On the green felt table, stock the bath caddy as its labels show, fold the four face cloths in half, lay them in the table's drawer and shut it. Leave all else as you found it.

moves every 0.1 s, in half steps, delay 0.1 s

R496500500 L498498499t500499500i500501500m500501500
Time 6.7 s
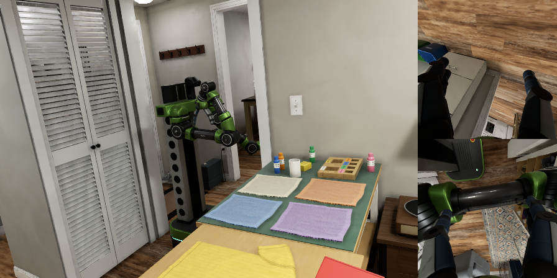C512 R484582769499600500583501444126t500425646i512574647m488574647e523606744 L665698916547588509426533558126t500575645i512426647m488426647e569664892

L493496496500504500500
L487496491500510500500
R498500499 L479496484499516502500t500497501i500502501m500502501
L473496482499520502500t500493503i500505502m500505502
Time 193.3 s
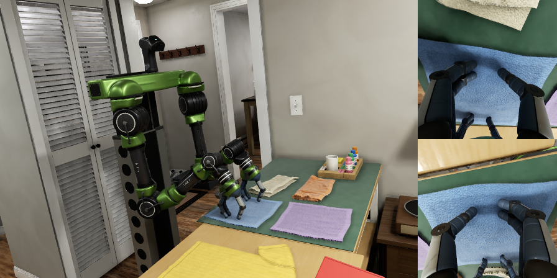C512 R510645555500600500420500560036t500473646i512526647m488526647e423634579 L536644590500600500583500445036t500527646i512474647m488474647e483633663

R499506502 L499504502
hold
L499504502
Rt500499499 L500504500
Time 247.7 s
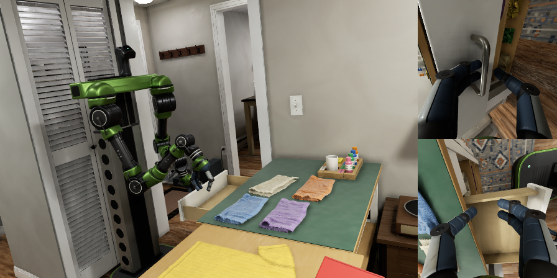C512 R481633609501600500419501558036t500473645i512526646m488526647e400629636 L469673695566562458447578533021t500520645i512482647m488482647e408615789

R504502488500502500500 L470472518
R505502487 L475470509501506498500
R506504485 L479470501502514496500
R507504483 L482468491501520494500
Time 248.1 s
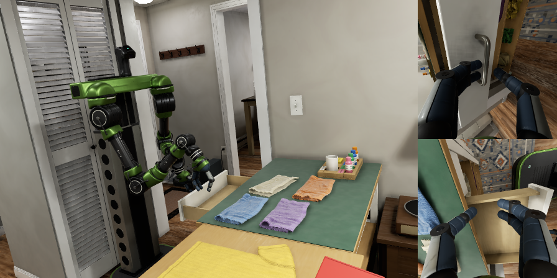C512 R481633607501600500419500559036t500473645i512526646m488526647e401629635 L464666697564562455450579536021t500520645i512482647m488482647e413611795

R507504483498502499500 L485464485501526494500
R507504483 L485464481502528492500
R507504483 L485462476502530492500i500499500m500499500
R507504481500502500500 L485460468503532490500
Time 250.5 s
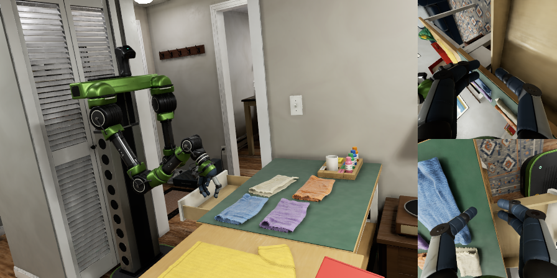C512 R489633588503600498424503565036t500473645i512526646m488526647e408625627 L483638642500563422555565552028t500523645i512479647m488478647e431634736

R509506473500504500500 L550486438513542480500
R511504474498502499500 L551484436514542478500
R511504474498502499500 L551486436514542478500t500501500
R511504474498502499500 L550484438514542478500i500499499
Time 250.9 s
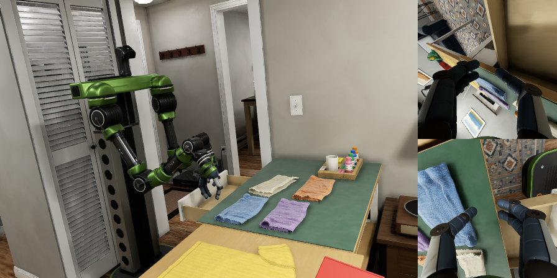C512 R491634583503600497425504566036t500473645i512526646m488526647e410624626 L492635631488570429576552539029t500524645i512478647m488478647e441633722

R509504473 L550486438516542479500m500499499
R509504473500504500500 L551486441516540477500i500499500m500499500
R508504475 L550488443516538477500m500499500
R510504476 L547490445516538477500
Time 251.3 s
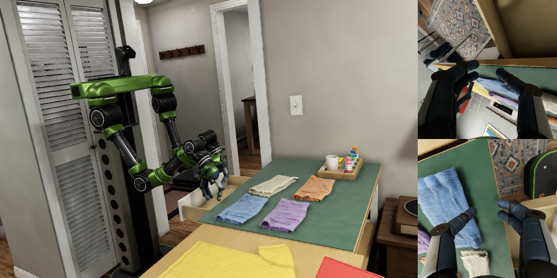C512 R493634580503600497426504568036t500473645i512526646m488526647e411623624 L499633623482577439588540526030t500524645i512477647m488477647e450628710

R510506476499502497500 L545492449516538477500t500501500i500499500m500499500
R510504476 L541494452516536479500
R508504475498504499500 L539496455516536479500
R508504475 L537500459517534480500
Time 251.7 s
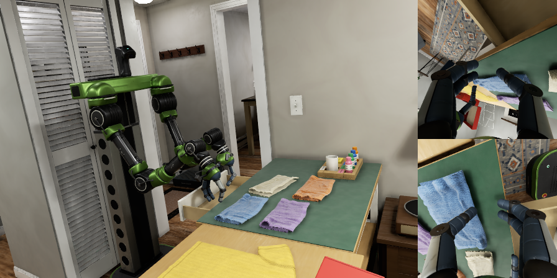C512 R494634576504600496428505569036t500473645i512526646m488526647e413622623 L507631614480585452596526506032t500525645i512476647m488476647e457623700

R508504475 L536502460518534478500t500501500
R510504476500502500500 L535502464518532478500
R509504478501502498500 L532502465516532479500i500499500m500499500
R508504480 L529502466516530479500
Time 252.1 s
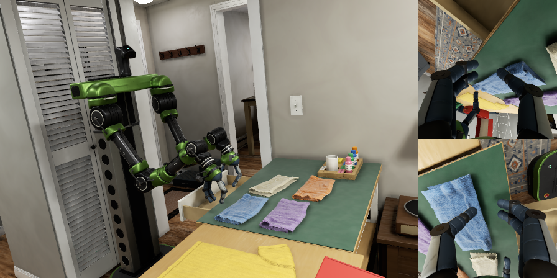C512 R496634572504600496428506570036t500473645i512526646m488526647e414620621 L512631609483592465598514489033t500526645i512476647m488476647e461618693

R508504480498502499500 L528502467517528480500
R508504480498502499500 L526504471517528480500
R508504480 L526504473516526481500t500501500
R508504480500502500500 L525506474516526481500
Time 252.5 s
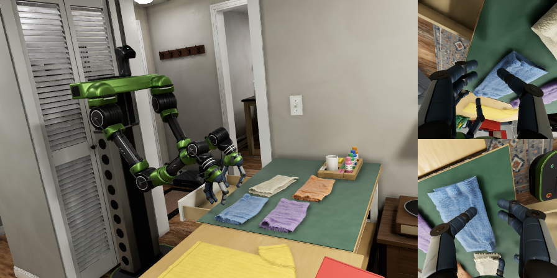C512 R497634569504600495429506570036t500473645i512526646m488526647e415620620 L517632605489597476597505474034t500526645i512475647m488475647e463613687

R507506481500502500500 L522506475515524483500
R507506483 L519506476515522483500
R507504483500502500500 L518506478513522484500i500499500m500499500
R507504483 L517506480513520484500
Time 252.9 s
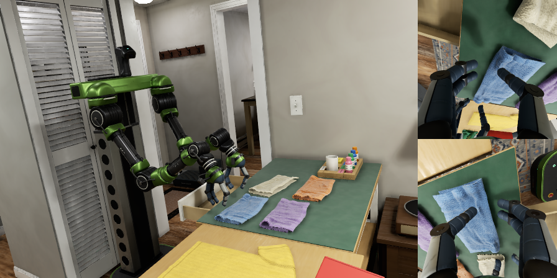C512 R498634567504600495430506571036t500473645i512526646m488526647e416619618 L520632601496599486592498462035t500527646i512475647m488475647e464609683

R506504485500502500500 L516506481512518486500
R506504485 L515506483512518486500
R505504487501502498500 L512506486511516488500
R505504487 L511508488510514489500
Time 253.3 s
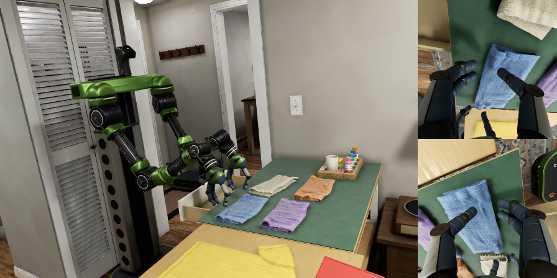C512 R499634565505600495431507572036t500473645i512526646m488526647e417618617 L523632599502600493588494452035t500527646i512474647m488474647e465607680

R504504488 L508506489509512491500
R503504490 L507506490508508493500
hold
hold
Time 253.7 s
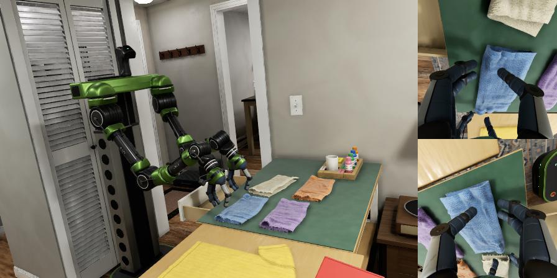C512 R499634564505600496431507572036t500473645i512526646m488526647e417617617 L524633599506600497585493448035t500527646i512474647m488474647e465606679

L502504496500500500500
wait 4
R501506494
R501508494 L502506496
hold
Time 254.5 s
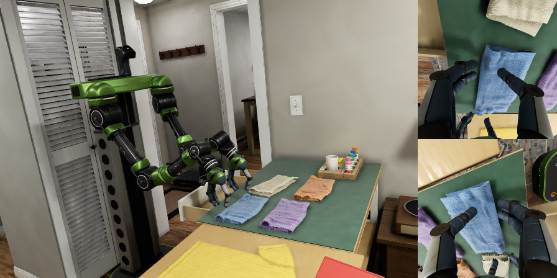C512 R499634563505600495431507572036t500473645i512526646m488526647e417617616 L524633599506600496585493448035t500527646i512474647m488474647e465606679

hold
R502504496
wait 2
R502510496 L502510496
R504518497 L502518496
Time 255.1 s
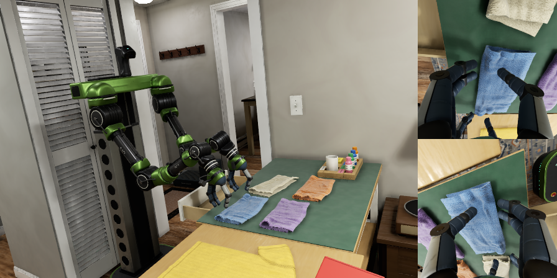C512 R499635563505600495431507572036t500473645i512526646m488526647e418617616 L524633599506600496585493448035t500527646i512474647m488474647e465606679

R503526499 L503528495
R503530499498500499500 L504534493
R503534499 L505536494
R504534497 L505536494
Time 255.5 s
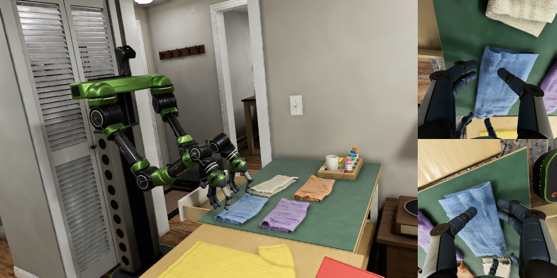C512 R500639563505600495431507572036t500473645i512526646m488526647e416618617 L525638598506600496585493448035t500527646i512474647m488474647e465606679

R504532497 L505534494
R504526497 L505530494
L503520495
R502512496
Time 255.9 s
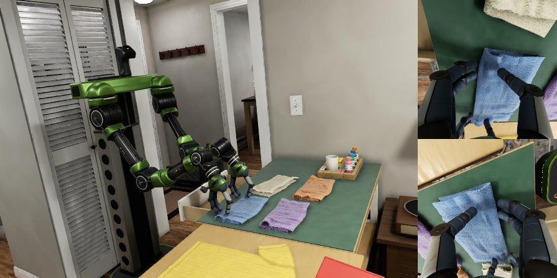C512 R500643563505600495431508572036t500473645i512526646m488526647e416619618 L525642598506600497585493448035t500527646i512474647m488474647e465607679

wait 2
R501504498
hold
R501506498 L502506496
R501510498 L502510496
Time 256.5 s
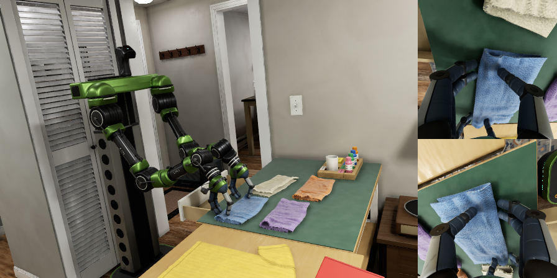C512 R500643563505600495431508572036t500473645i512526646m488526647e415619618 L525643598506600496585493448035t500527646i512474647m488474647e464607680

R502514496
L501510498
hold
R499506497
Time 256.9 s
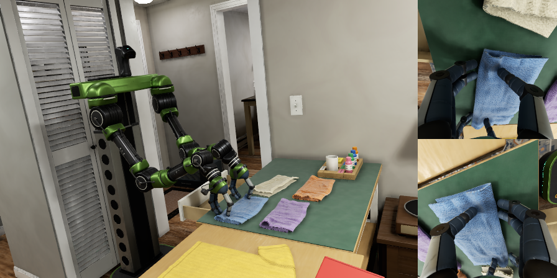C512 R500644563505600495431508572036t500473645i512526646m488526647e415619618 L525644598506600496585493448035t500527646i512474647m488474647e464607680

R499506497
R499508497 L502506496
R502510496
R502510496 L502508496
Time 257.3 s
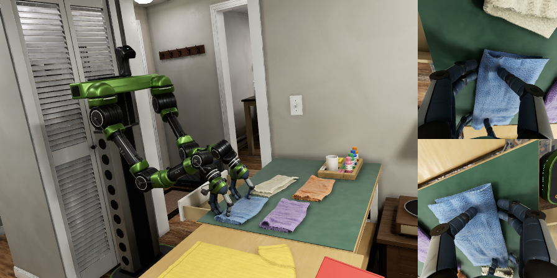C512 R500645563505600495431508572036t500473645i512526646m488526647e415619618 L525644598506600496585493448035t500527646i512474647m488474647e464607680

hold
R502508496 L500508496
L500510496
Lt500501500
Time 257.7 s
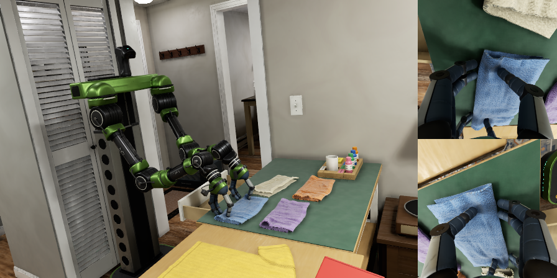C512 R500645563506600494431508572036t500473645i512526646m488526647e415619618 L525644598506600496585493448035t500527645i512474647m488474647e464607680

Rt500500501
R501508498 L502508496
Rt500499501
R499508497501502503500
hold
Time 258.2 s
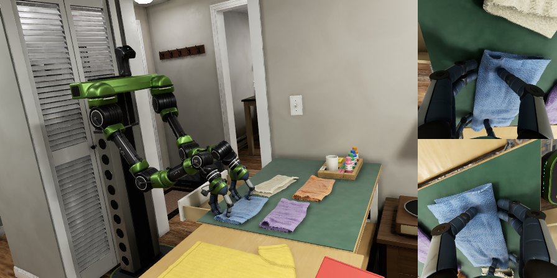C512 R500645563506600494431508572035t500473646i512526646m488526647e415619618 L525645598506600496585493448036t500527645i512474647m488474647e464607680

hold
hold
Rt500499500
hold
L502508496
hold
R502510496
L502508496t500502501
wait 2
R500508496t500505500i500496500m500495500 Lt500495500i500505500m500505500
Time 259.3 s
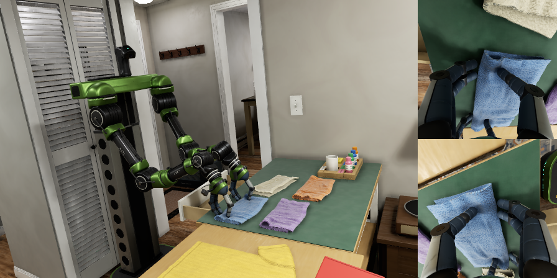C512 R500645563505600494431508572036t500473645i512526646m488526647e415619618 L525645598506600496585493448035t500527646i512474647m488474647e464607680

L502510496
Rt500505500i500496500m500495500 Lt500495500i500505500m500505500
Rt500501500i500496500m500495500 L499510497t500494500i500505500m500506500
R498510499i500496501m500495500 Lt500499500i500505500m500506500
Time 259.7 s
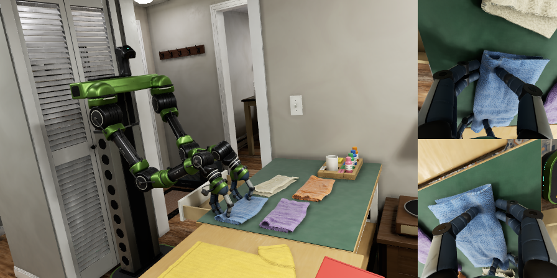C512 R500645563505600494431508572028t500475646i512521646m488520647e415619618 L526645597507600496585492448026t500524646i512481647m488481647e464607680

Ri500496501m500495500 Li500506500m500506500
Ri500495500m500495500 L499510497i500506500m500506500
Ri500494500m500495500 Li500506500m500506500
Ri500494500m500494500 Lt500499500i500506500m500506500
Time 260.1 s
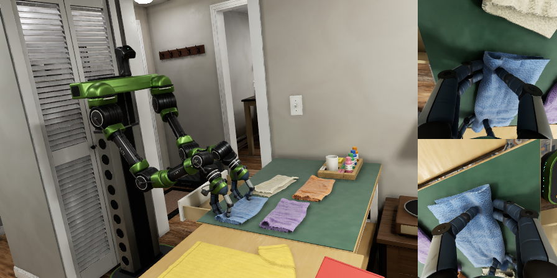C512 R500645563505600494431508572025t500474646i512516647m488515647e415619618 L526645597507600496585492448021t500525646i512486647m488487647e464607680

Ri500494500m500494500 Li500506500m500506500
Ri500494500m500494500 Li500506500m500506500
Ri500493499m500494499 Li500506499m500507499
Ri500493499m500493499 Li500506499m500507499
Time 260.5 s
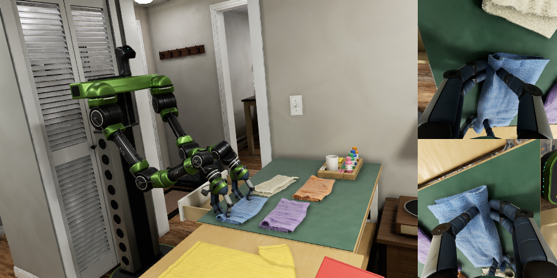C512 R500645563505600494431508572019t500474646i512510647m488509647e415619618 L526645597506600496585492448015t500525646i512493647m488493647e464607680

Ri500493499m500494499 Li500506500m500506500
Ri500494500m500495500 Li500505500m500505500
Ri500495500m500495500 Lt500495499i500502499m500503499
Rt500502499i500499499m500499499 Lt500486495i500508495m500509495
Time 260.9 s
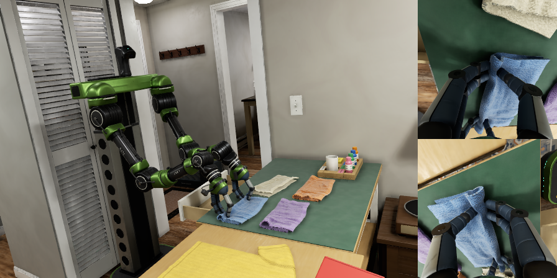C512 R500645563505600494431508572013t500474646i512504647m488504647e415619618 L526645597506600496585492448009t500525646i512498647m488499647e464607680

Rt500511497i500493497m500493497 Lt500478492i500513492m500514492
Rt500519494i500488494m500488494 L499508497t500478491i500514492m500514492
R499508497t500523491i500485492m500484492
Li500512494
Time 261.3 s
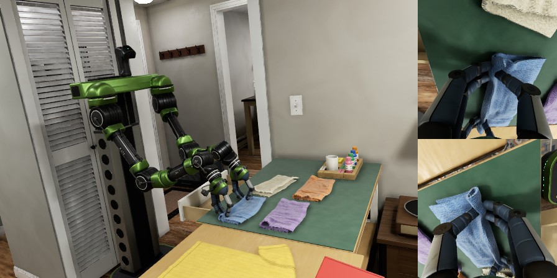C512 R500645563505600494431508572004t500480644i512500645m488501645e415619618 L525645597506600496585493448002t500519644i512500645m488501645e464607680

Ri500487493 L501510498
R499510497
Rt500519493
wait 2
R503500495 L505498496
R508488493 L508488493
R512476490 L512476490
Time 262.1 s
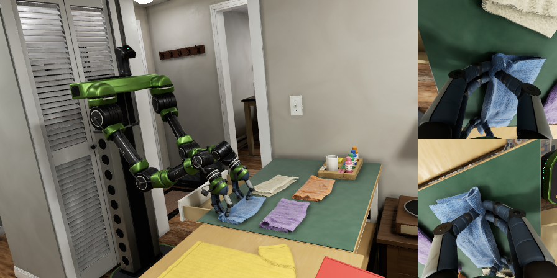C512 R501645563505600495431507572003t500480644i512500645m488501645e416619618 L526644597506600496585493448001t500519644i512500645m488501645e465607679

R514466487 L515466488
R514456487 L515458488t500482493
R513452489 L515450488
R513444489 L512444490
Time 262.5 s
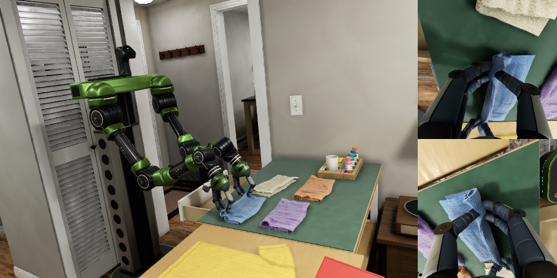C512 R503637561505600495431507572003t500480644i512500645m488501645e420616616 L528637596506600496585493448001t500518644i512500645m488501645e467603677

R511442492 L511440492
R510436494 L512436495
R510434498 L511434497
R509432505 L511432506
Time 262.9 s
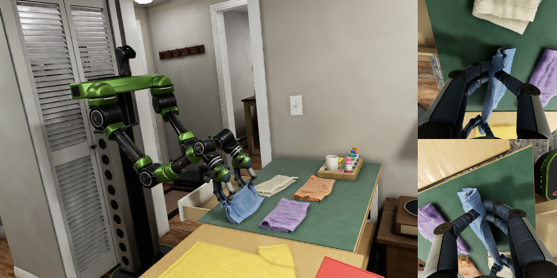C512 R505627561505600495431507572003t500481644i512500645m488501645e424612613 L530626595506600496585493448001t500518644i512500645m488501645e469599674

R508434515501498498500 L507434517
R503442533499498497500 L501442537499498497500
R499454554497496496500 L496452555
R496466568 L493468571497496496500
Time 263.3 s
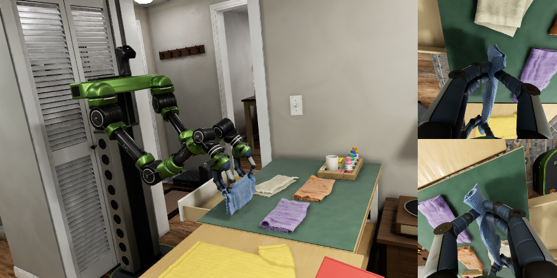C512 R505616566506600494431508571003t500481644i512500645m488501645e427610614 L530615600507600496585492449001t500518644i512500645m488501645e470600675

R496478577496496498500 L492480579497496496500
R499490580 L495490583
R503498581497498496500 L499498583499496497500
R505504581499498497500 L504502583
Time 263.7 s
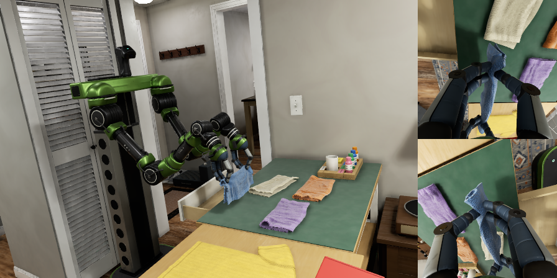C512 R505612578507599492429511570003t500481644i512500645m488501645e426613621 L529612613509599494586489450001t500518644i512500645m488501645e468608683

R509506582499498497500 L506504584499498497500
R509504582498498499500 L508504583500498496500
R509504582498498499500 L508504583
R510506580498498499500 L508504581501498498500
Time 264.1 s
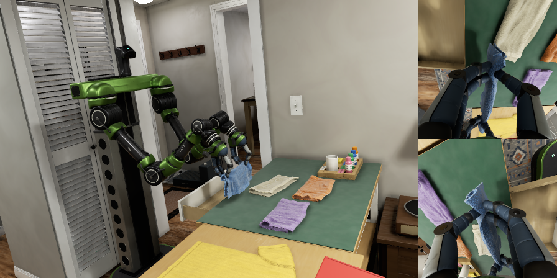C512 R506613594509599491429513569003t500481644i512500645m488501645e426615628 L530612629511599493587487452001t500518644i512500645m488501645e467614691

R509504577499498497500 L506504580501498498500
R504506574499498497500 L503504576
R501506572499498497500 L500506574499498497500
R496506568 L495506570499498497500
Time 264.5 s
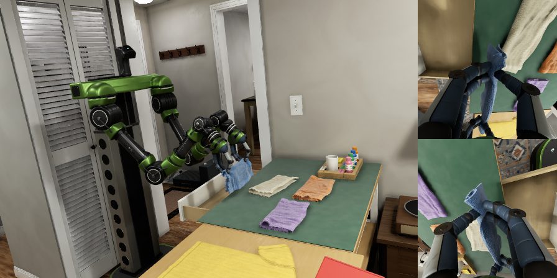C512 R507613607511599490428515568002t500481644i512500645m488501645e425617634 L531612643513599493587486452001t500518644i512500645m488501645e466619699

R494508564499498497500 L493508566499498497500
R490514558497498496500 L487514559499498497500
R487520552 L486520553499498497500
R484524544496500498500 L483524545499498497500
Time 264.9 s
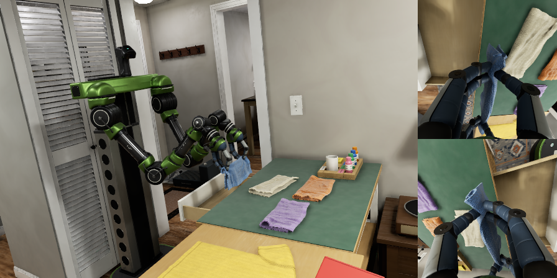C512 R506614618512599489428517567002t500481644i512500645m488501645e422619639 L529614653514599492587484454001t500518644i512500645m488501645e462623706

R485526537 L484524539499498497500
R486526531498500499500 L486524531499500497500
R487522525499500497500 L487522525499500497500
R490516515 L492516516
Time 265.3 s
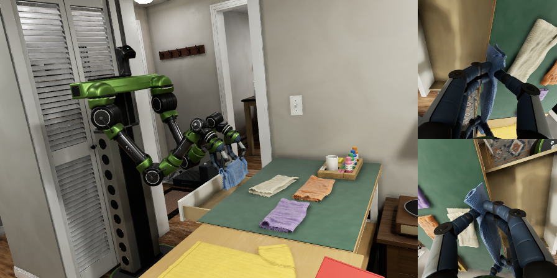C512 R503618624513598487428518567002t500481644i512500645m488501645e417622642 L526617660516598491587482454001t500518644i512500645m488501645e457627712

hold
hold
hold
R502504496
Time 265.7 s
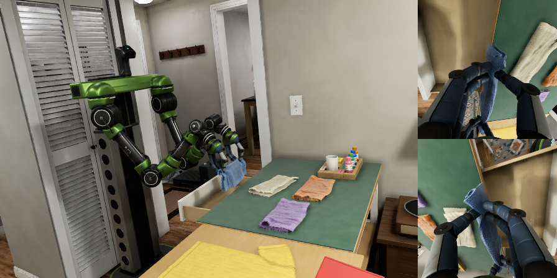C512 R502619625514598487428519567002t500481644i512500645m488500645e416623643 L525618661517598491587481454001t500518644i512500645m488501645e456628713

hold
hold
hold
hold
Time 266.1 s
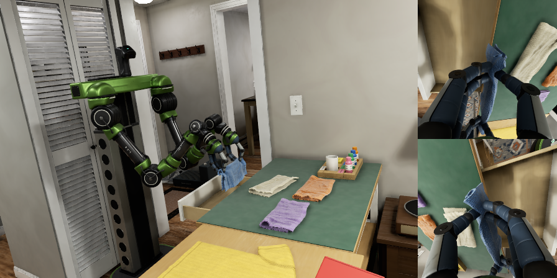C512 R503619625514598487428519567002t500481644i512500645m488500645e416623643 L525618661517598491587481454001t500518644i512500645m488501645e456628713

hold
hold
hold
hold
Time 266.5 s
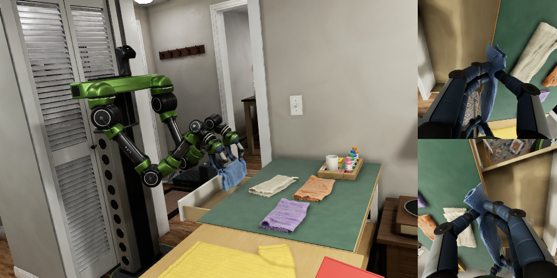C512 R503619625514598487428519567002t500481644i512500645m488500645e416623643 L525618661517598491587481454001t500518644i512500645m488501645e456628713

hold
hold
hold
hold
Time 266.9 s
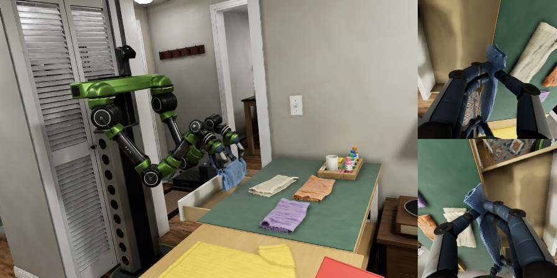C512 R503619625514598487428519567002t500481644i512500645m488500645e416623643 L525618661517598491587481454001t500518644i512500645m488501645e456628713

hold
R498510499 L498510499
R495516502 L495516502
R492522503 L492522503502498501500
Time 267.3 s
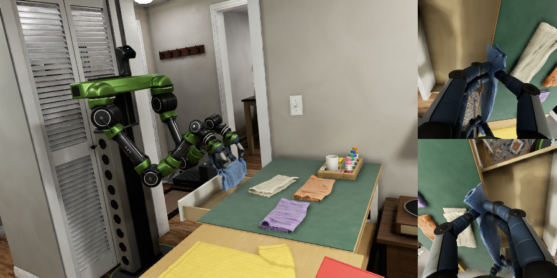C512 R502620625514598487428519567002t500481644i512500645m488500645e415623643 L525619661516598491587481454001t500518644i512500645m488501645e455628714

R491524504 L489526503
R489530503 L489530503
R492534503 L492534503
R493538501 L495538502
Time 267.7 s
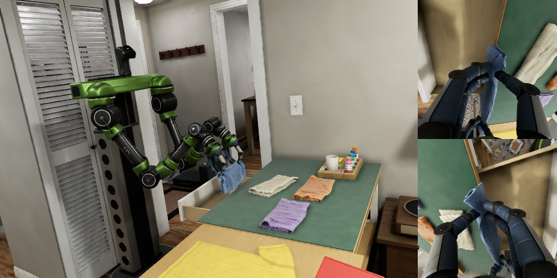C512 R501624626514598487428519567002t500481644i512500645m488500645e412625644 L523623662516598492587482455001t500518644i512500645m488501645e452629717

R496542498501500503500 L496542500
R499546497 L499544497
R503546495500500500500 L502546496
R505550496 L505548496
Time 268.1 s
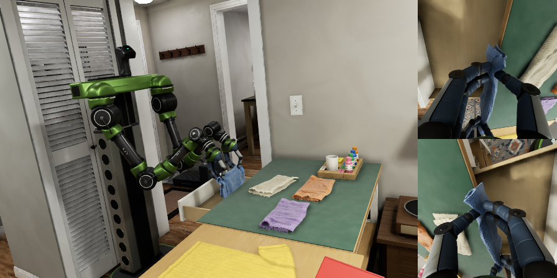C512 R500631626513598487428518567002t500481644i512500645m488500645e409626644 L523631662516598492587482455001t500518644i512500645m488501645e449631720

R505550494 L505552494
R505552494 L505554494
R505554494 L507554495
R505556494 L505554496
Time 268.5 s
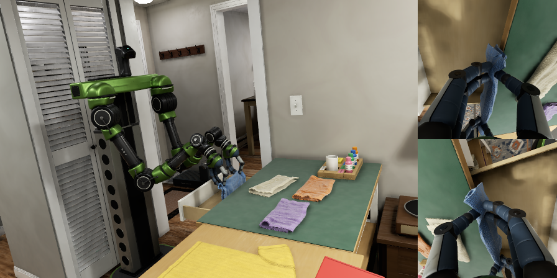C512 R501640626513598487428518567002t500481644i512500645m488500645e405628644 L524639662516598492587482455001t500518644i512500645m488501645e446632722

R505558496 L504556497
R499556497 L501556498
R495558502 L495558502
R488556505 L488556505
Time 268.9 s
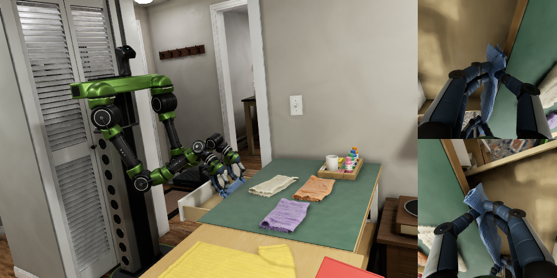C512 R501648626513598487428518567002t500481644i512500645m488500645e402629644 L524647662516598492587482455001t500518644i512500645m488501645e443633726

R485554508502500501500 L485554508501500503500
R478552511503500504500 L478552511
R475548514504500505500 L475548514503500504500
R469544516504500505500 L470544518504500505500
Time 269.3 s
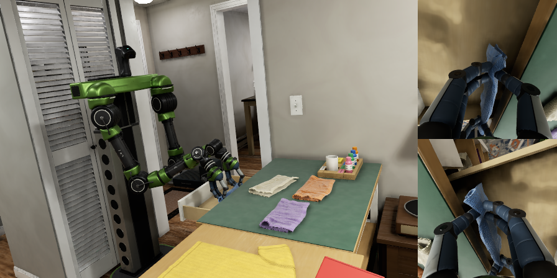C512 R498656628512599488428517567002t500481644i512500645m488500645e397631644 L520656664515599492588484455001t500518644i512500645m488501645e438634730

R467540519504500505500 L467540519503500506500
R467538519504500505500 L467538519503500506500
R467540519504500505500 L468538517502500505500
R468538517504500505500 L470538518502500505500
